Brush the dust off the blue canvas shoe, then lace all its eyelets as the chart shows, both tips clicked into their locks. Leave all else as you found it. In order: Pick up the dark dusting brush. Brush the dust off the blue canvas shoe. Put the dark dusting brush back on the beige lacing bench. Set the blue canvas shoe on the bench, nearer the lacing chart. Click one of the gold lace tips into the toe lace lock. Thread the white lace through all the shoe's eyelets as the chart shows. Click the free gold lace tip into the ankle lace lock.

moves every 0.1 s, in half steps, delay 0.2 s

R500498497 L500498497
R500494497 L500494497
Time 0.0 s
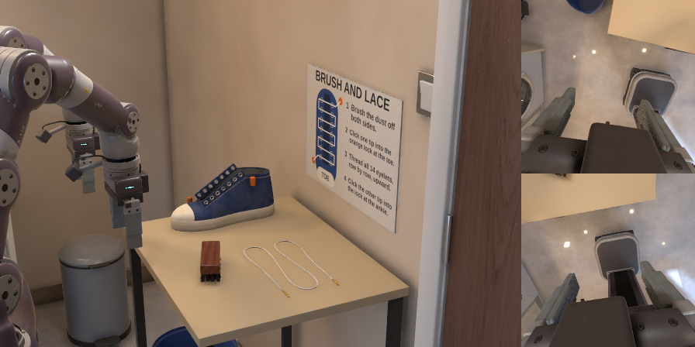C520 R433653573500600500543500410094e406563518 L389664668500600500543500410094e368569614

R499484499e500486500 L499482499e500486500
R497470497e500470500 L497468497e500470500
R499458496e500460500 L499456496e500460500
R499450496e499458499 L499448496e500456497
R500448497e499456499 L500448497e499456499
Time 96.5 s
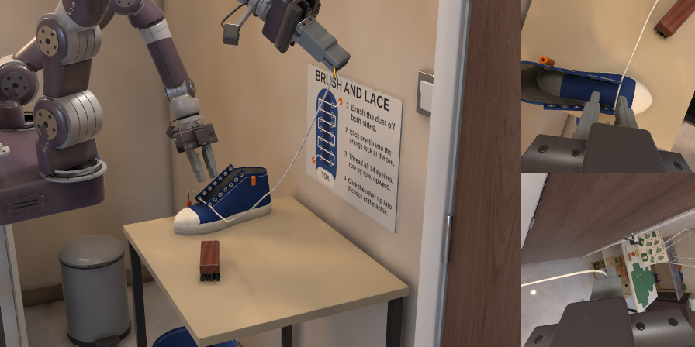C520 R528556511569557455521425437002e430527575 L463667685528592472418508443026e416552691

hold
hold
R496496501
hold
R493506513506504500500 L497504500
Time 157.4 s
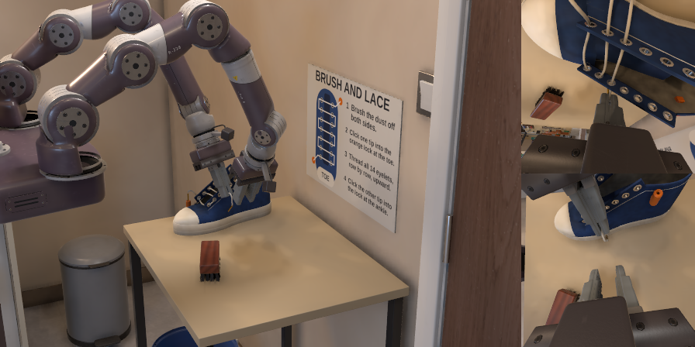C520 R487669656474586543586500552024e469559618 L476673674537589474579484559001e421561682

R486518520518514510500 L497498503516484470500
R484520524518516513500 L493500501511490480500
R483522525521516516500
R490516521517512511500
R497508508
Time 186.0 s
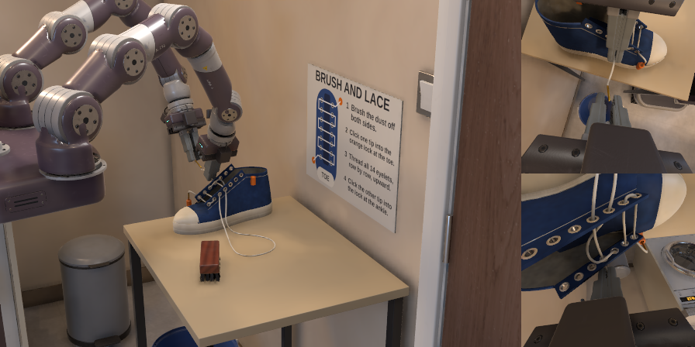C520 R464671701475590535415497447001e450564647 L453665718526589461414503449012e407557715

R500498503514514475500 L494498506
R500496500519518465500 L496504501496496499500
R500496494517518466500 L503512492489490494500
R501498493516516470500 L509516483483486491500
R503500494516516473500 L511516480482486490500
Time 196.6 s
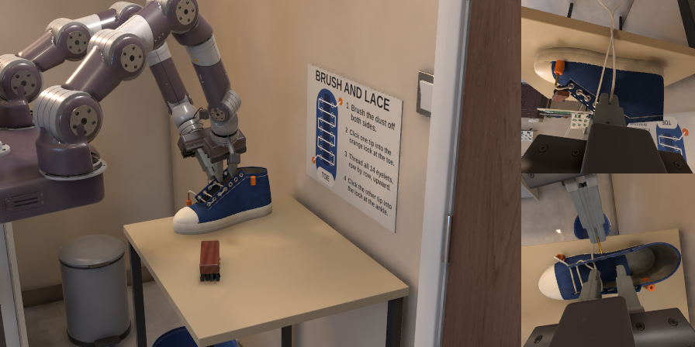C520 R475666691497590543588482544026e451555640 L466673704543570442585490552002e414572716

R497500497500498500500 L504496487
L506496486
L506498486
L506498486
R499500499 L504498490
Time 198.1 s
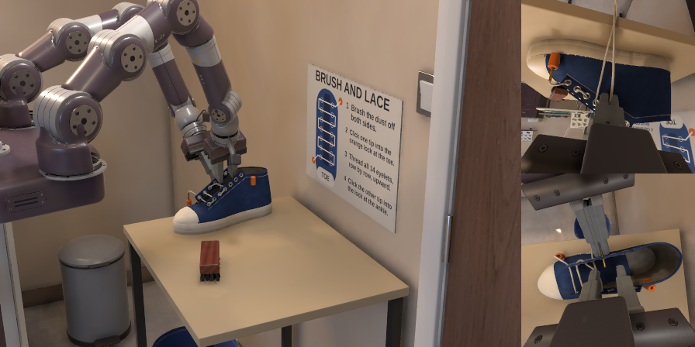C520 R475667691497590543588482544026e452555640 L469673699543569442585490552002e416572713

hold
hold
hold
R496510504501494499484
R493520510501488499500
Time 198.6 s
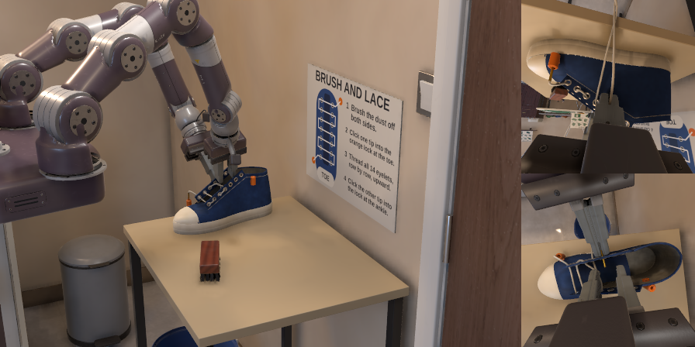C520 R475667691497590543588482544026e452555640 L469673699543569442585490552002e416572713

R491520508501490499500 L499498499
R494514506501494499500
R496508501
hold
hold
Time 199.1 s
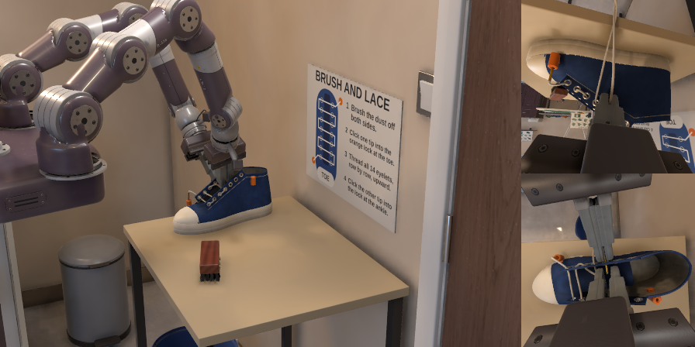C520 R474671693494590543584481550010e453559642 L469673699543569442585490552002e416572713

hold
R499498499500500500490
hold
hold
hold
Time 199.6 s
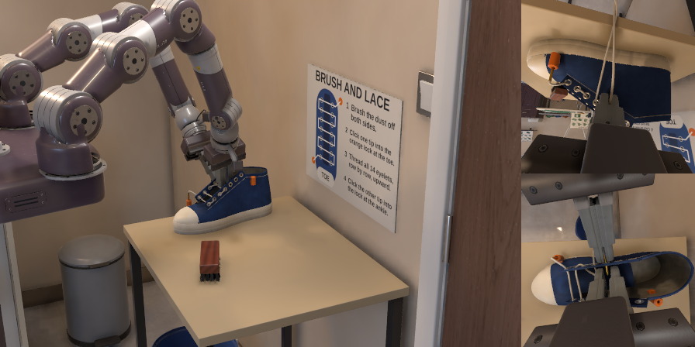C520 R474671693494590543584481550005e453559642 L469673699543569442585490552002e416572713

hold
hold
hold
hold
hold
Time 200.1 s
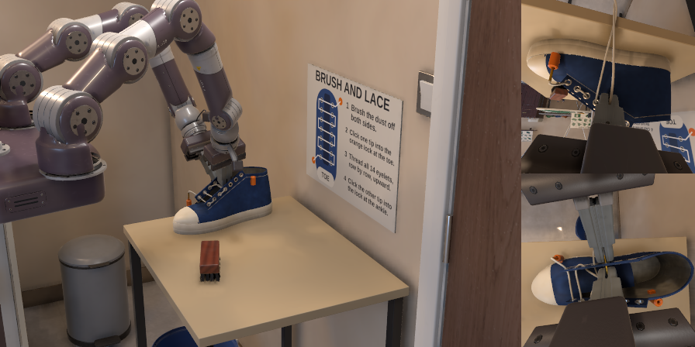C520 R474671693494590543584481550002e453559642 L469673699543569442585490552002e416572713

hold
L499498499500500500510
hold
hold
hold
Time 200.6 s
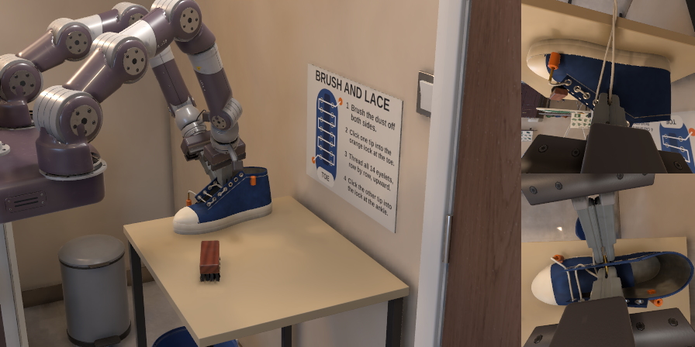C520 R474671693494590543584481550002e453559642 L469673699543569442585490552012e416572713

R499498499499500499500 L499496499
R501496493487498493500 L496490501
R503492489477498486500 L493482507
R504490487472498483500 L494478506500500503500
R503490489472500483500 L496476501500498506500
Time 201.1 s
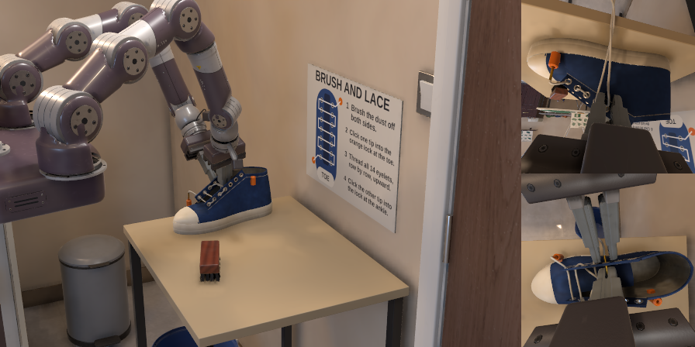C520 R474671693496592540584481552002e452559643 L468672700543569442585490552012e416571714

R506490489475500483500 L497476497500498506500
R504490490476500484500 L499474496500498506500
R503490492477500486500 L499474496499498507500
R503490492479500487500 L499476496499498507500
R503488492486500491500 L500480494
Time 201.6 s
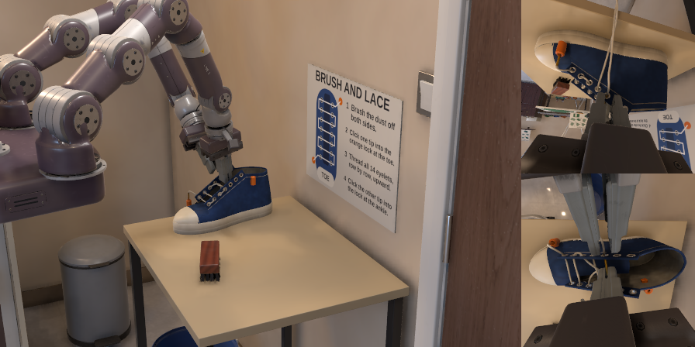C520 R476669690510598517580482557002e445556647 L468666700541571443584494553012e414566712

R501486496 L501486493
R501484496 L503490492
R499486496501500501500 L504492490503500503500
R497490497515500510500 L503494492517500511500
R497492497531500520500 L501496490532502521500
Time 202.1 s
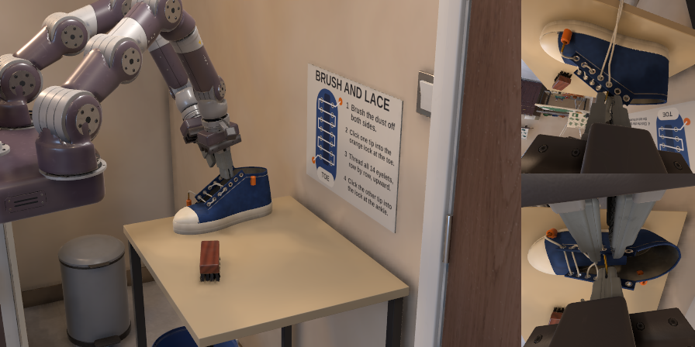C520 R477666689516598507579483558002e442555648 L468662699540572443584497554012e413562711

R499494496538500521500 L503496489538502527500
R501494496538500521500 L506496489538502527500
R501494499537500523500 L503498489538502527500
R500492503537500523500 L503498492538502527500
R500492503528500514500 L503496497527500519500
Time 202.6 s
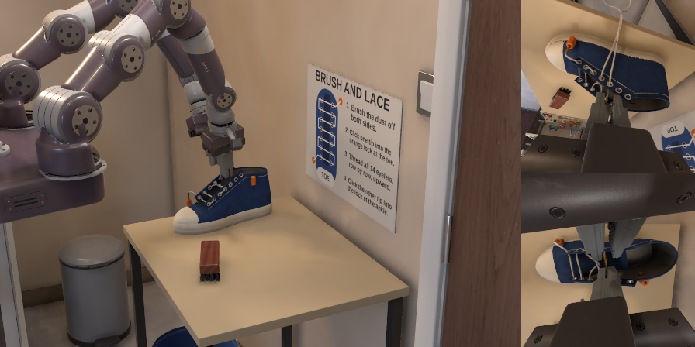C520 R476664689501595531582482554002e448552641 L469661697524590463585499552012e415555700

R500496500514500506500 L499498499513500507500
hold
hold
hold
hold
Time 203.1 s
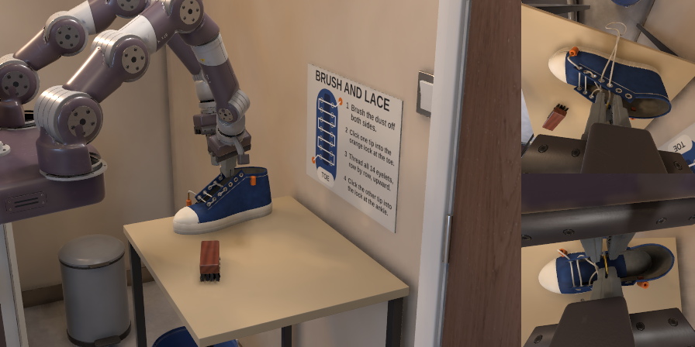C520 R477663689491587548584481551002e454554636 L470661696511598481586500552012e418554692

hold
L499498499
hold
hold
hold
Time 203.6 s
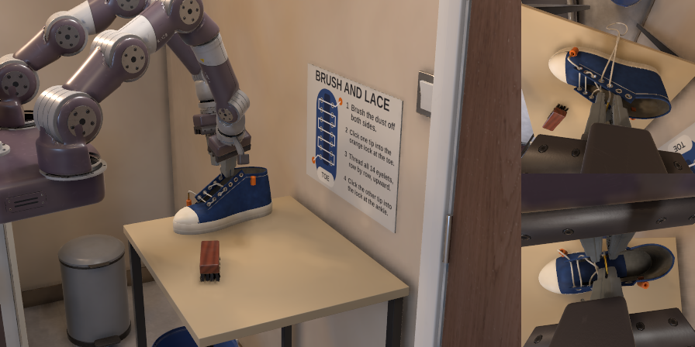C520 R477663689491587548584481551002e454554636 L470661696511598481586500552012e418554692

hold
hold
hold
hold
hold
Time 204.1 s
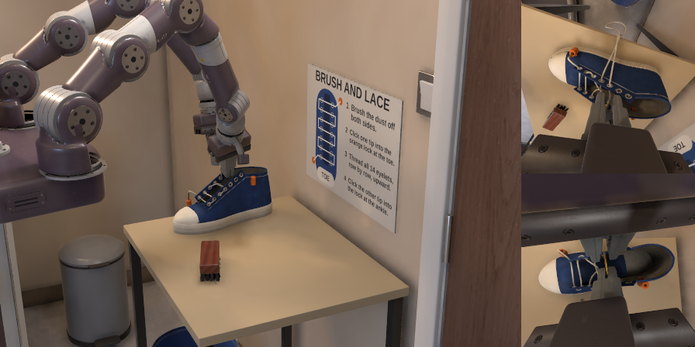C520 R477663689491587548584481551002e454554636 L470661696511598481586500552012e418554692

L500502497
L501508496
L503510497500502500500
L501508499
L499504499
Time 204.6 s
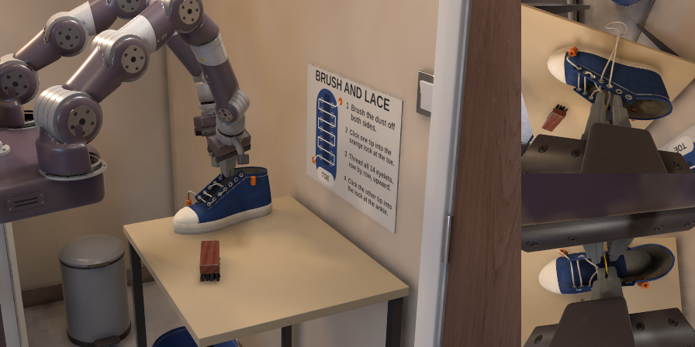C520 R477663689491587548584481551002e454554636 L470662696511598481586501551012e418555692

hold
hold
L499498499500500500488
hold
hold
hold
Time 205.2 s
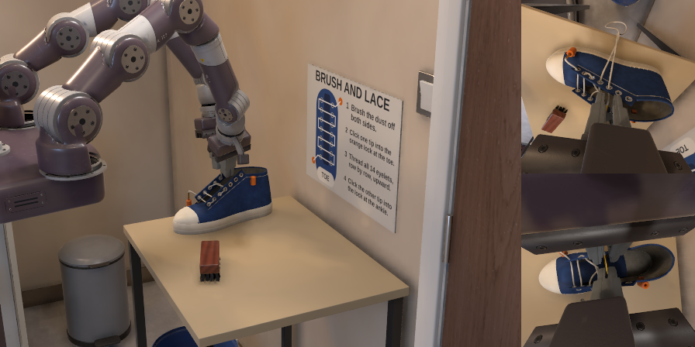C520 R477663689491587548584481551002e454554636 L471663696511598481586501551004e419556692

hold
hold
hold
R499498499500500500510
R499498499500500500508
hold
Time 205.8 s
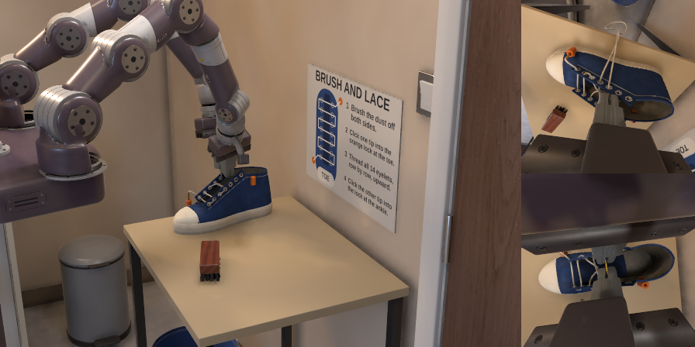C520 R477663689491587548584481551002e454554636 L471663696510598481586501551002e419556692

hold
R500494494
R507486484
R513488473507502507516 L499500496504500501500
R519498462518506521500 L501502493511500506500
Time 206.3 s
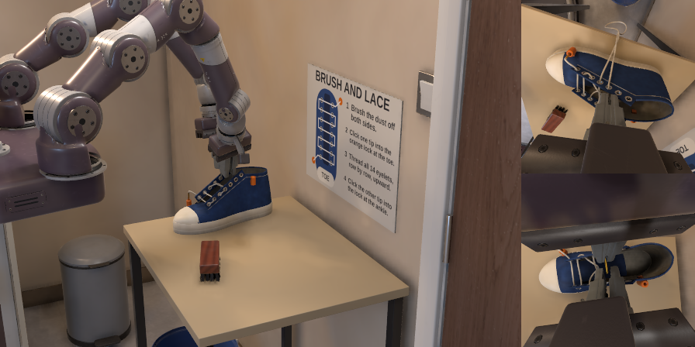C520 R477663688491587548584481551010e454554636 L471663696510598481586501551002e419556692

R520510461521506527500 L504502490517500509500
R517518466518504524500 L506504489518498510500
R510522479513504516500 L503504489518498510500
R501528490 L501504490517498509500
R497524497 L500502494513500507500
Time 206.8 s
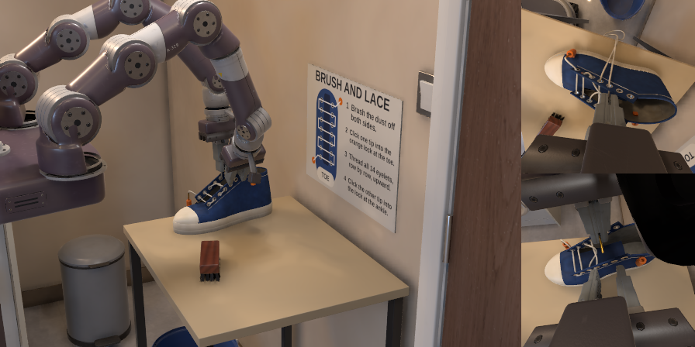C520 R482665679478577560589490545026e464559628 L472664694504600493586501552002e421557687

hold
hold
hold
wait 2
L496498499
hold
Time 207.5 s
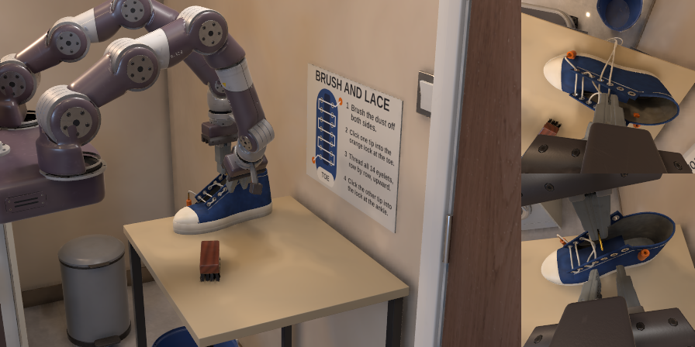C520 R483669679478576561589490544026e467563627 L473665693500600500586500552002e423559683

hold
hold
L497508500501500501500
L497516500
R497500500 L499518499501500501500
L499514499
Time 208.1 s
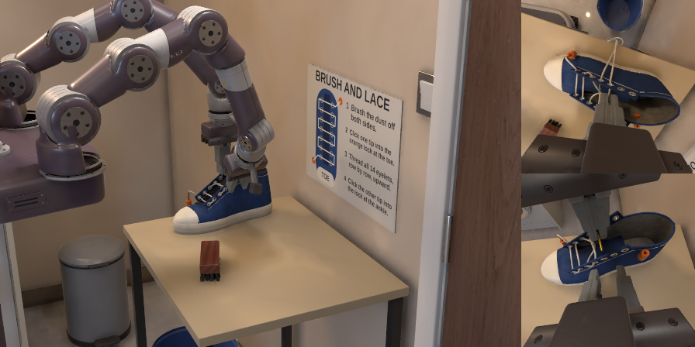C520 R482668679478576561589490544026e467563627 L472665693499600500586501552002e423560683

L497508500
L497504500499500499500
L499504499497500497500
L500504497494500494500
L500502494492500494500
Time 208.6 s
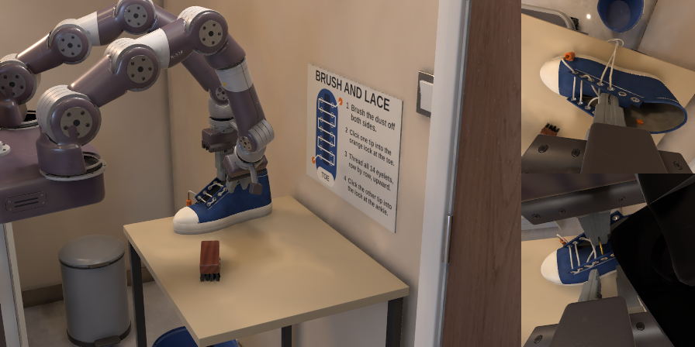C520 R482669679478576561589490544026e467563627 L472669693499600500586501552002e425562683

L501500493490500496500
L503502492490500493500
L504502490490500493500
L506500489492500494500
L506500489493500496500
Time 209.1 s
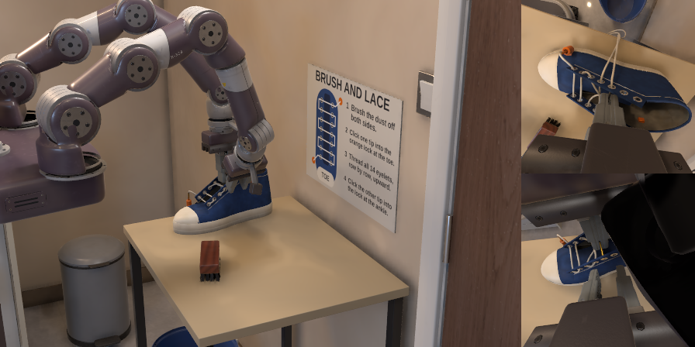C520 R482669679478576561589490544026e467563627 L473670691503600493586501552002e424562685

L503500492
hold
hold
hold
R494504508493492493484
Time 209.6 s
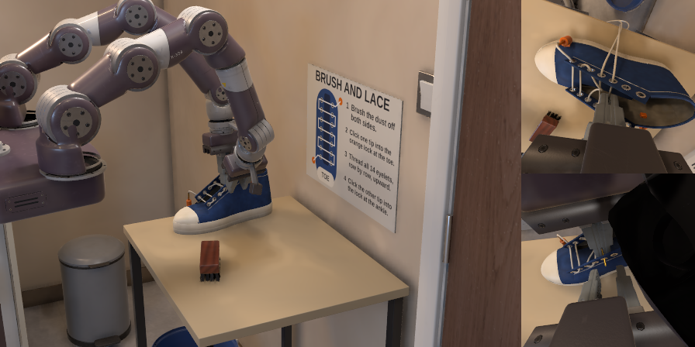C520 R482669679478576561589490544026e467563627 L475671689506599489586500552002e425563685

R490512515487488487500
R489514514490490490500
R491512508
R494506503
R497502500500500497500
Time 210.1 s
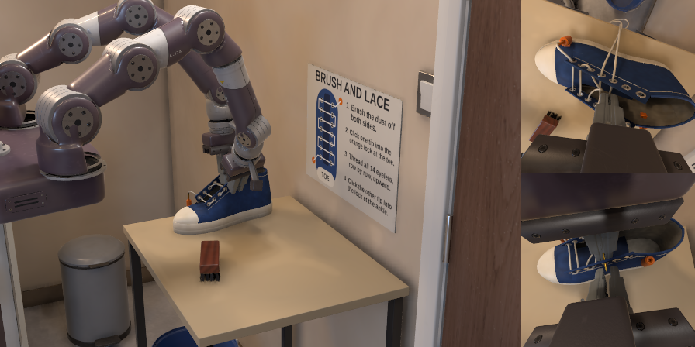C520 R481671681479581555586488550009e465563631 L475671689506599489586500552002e425563685

hold
R497498500500500500500
hold
R497498500500500500491
hold
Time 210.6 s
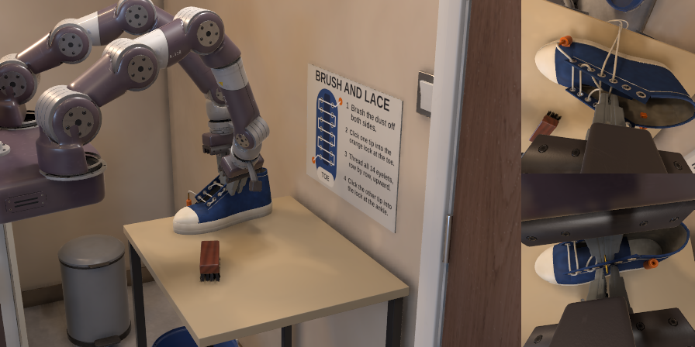C520 R481672682479581555585487551009e465564631 L475671689506599489586500552002e425563685

hold
hold
hold
hold
hold
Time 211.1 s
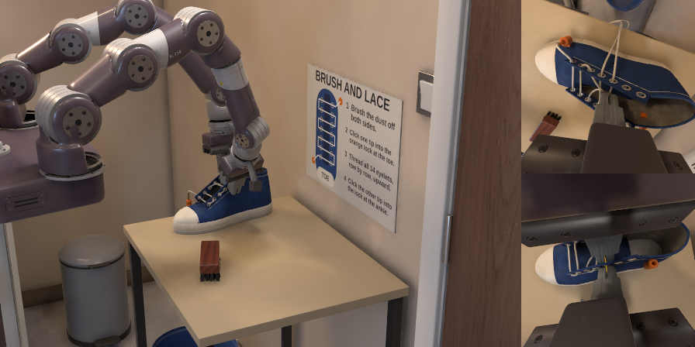C520 R481672682479581555585487551002e465564631 L475671689506599489586501552002e425563685

hold
hold
hold
hold
L497498500499500499510
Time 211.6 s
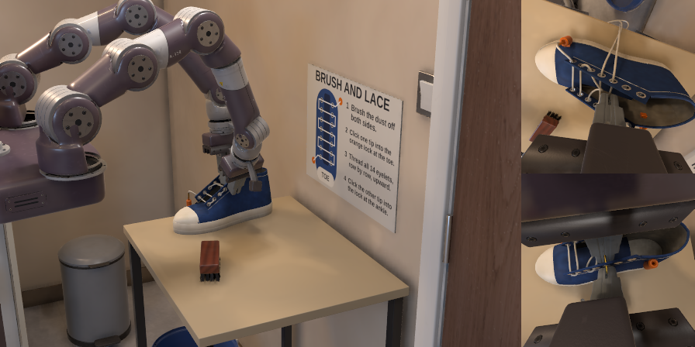C520 R481672682479581555585487551002e465564631 L475671689506599489586501552002e425563685

L497498500499500499508
L497498500500500500500
hold
R501498496 L497494500
R504498490499500499500 L497482500
R506500486497500497500 L496472501
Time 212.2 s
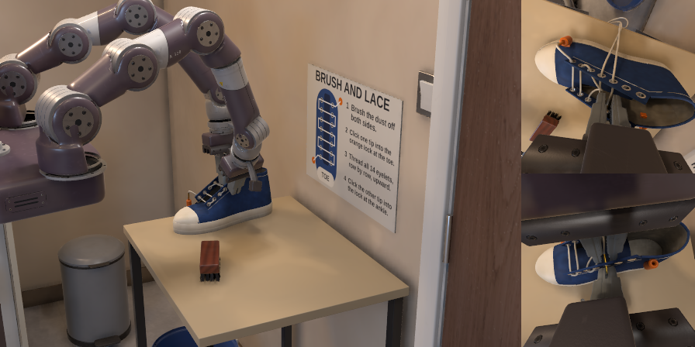C520 R481672682479581555585487551002e465564631 L475671689507599488586500552010e424563686

R507500484496502499500 L496468501
R509498483496502499500 L497470500499500499506
R509494480496500499500 L503474494496500499500
R510490476496500499500 L504480487492500497500
R514484472496500499500 L509486480489500494500
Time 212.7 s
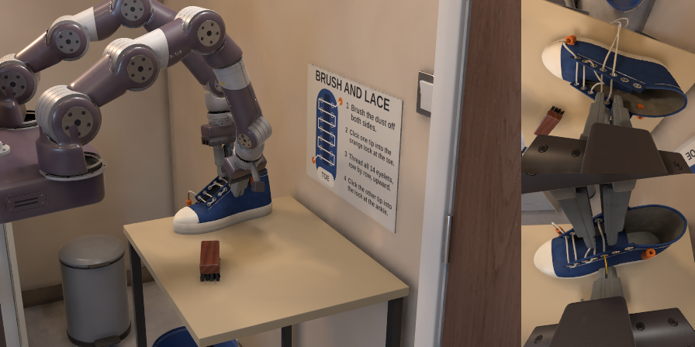C520 R483672678481582553585488551002e466563630 L474665689507599488586500552016e422558685

R516480468494500500500 L511490477486500491500
R517478466493500501500 L513496476485500490500
R519478468492500500500 L513500476483500489500
R519478468493500499500 L513506476480500489500
R517478466494500500500 L511512477480500489500
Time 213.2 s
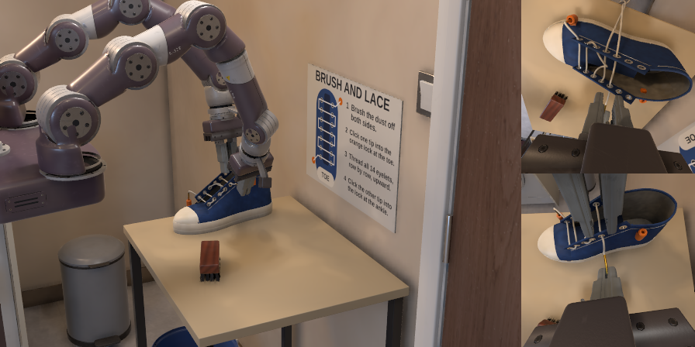C520 R488668670481585549585490551002e466560625 L477662684513597478586501552016e421557686

R516478468494500500500 L507518482485500490500
R513482473494500500500 L504522487490500493500
R506490486 L501526493
L500522497
hold
